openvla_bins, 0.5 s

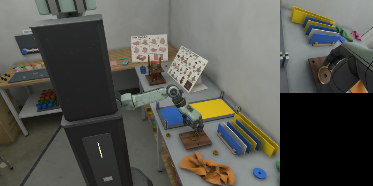R 315 201 1136, 8 83 55, 81 27 -52, 54, tips 19 19 148, 31 93 150, 8 93 150, -13 48 80. Base. Camera 885, -7 -84 -54

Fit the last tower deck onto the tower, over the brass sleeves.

137 156 116 128 132 134 121 128 128 128 128 128 128 128 128 128 128 128 128 128 128 128
